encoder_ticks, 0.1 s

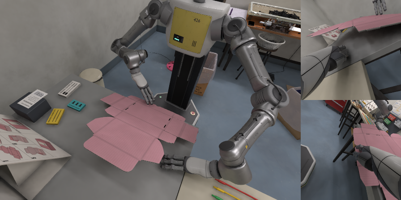R joints 18 41 -43 138 46 -78 -1, 424 -104 781, 0 -5 -100, 34 94 -5, 39, tips 31 105 101, 29 155 105, 5 165 111, -19 158 103. L joints 48 53 -45 68 114 -61 -69, 703 324 772, 6 -19 -98, -29 94 -20, 39, tips 31 -105 101, 29 -155 105, 5 -166 110, -19 -156 105. Torso joints 673. Base. Camera 1006 287 1484, -59 -33 -74, -54 84 6
2256,2513,1561,3614,2568,1159,2040,39,31,105,101,29,155,105,5,165,111,-19,158,103,2589,2652,1530,2817,3351,1353,1260,39,31,-105,101,29,-155,105,5,-166,110,-19,-156,105,673,0,0,2048

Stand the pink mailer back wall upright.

2270,2509,1553,3604,2575,1136,2051,38,30,104,101,29,155,105,4,165,111,-21,151,111,2613,2618,1512,2817,3330,1368,1287,40,31,-105,101,29,-155,105,5,-166,110,-19,-156,105,673,0,0,2048
